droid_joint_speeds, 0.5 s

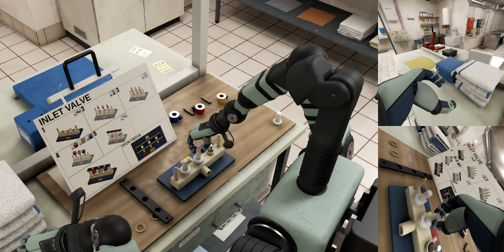R joints 166 -12 4 134 -18 9 -10, 435 -100 118, 4 -2 -100, 91 41 3, 11, tips 10 28 104, 20 52 105, 5 50 105, -9 36 48. L joints 167 81 52 115 84 17 14, 480 440 268, 63 -31 -71, -45 -89 0, 44, tips 13 -11 104, 19 -67 105, 5 -68 105, -8 -33 56. Torso joints 703. Camera -71 648 1060, 43 -59 -68, -81 -59 0

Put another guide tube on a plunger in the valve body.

[-0.18, -0.10, 1.04, -0.38, 1.85, -0.93, 2.20, 1.00, 0.001, 0.002, 0.000, -0.001, -0.004, 0.000, 0.000, 0.000, 0.000, 0.000, 0.000, 0.000, 0.00, -0.01, 0.00, 0.00, 0.00, 0.00, 0.01, 0.45, 0.000, 0.000, 0.000, 0.000, 0.000, 0.000, 0.000, 0.000, 0.000, 0.000, 0.000, 0.000, -0.001]
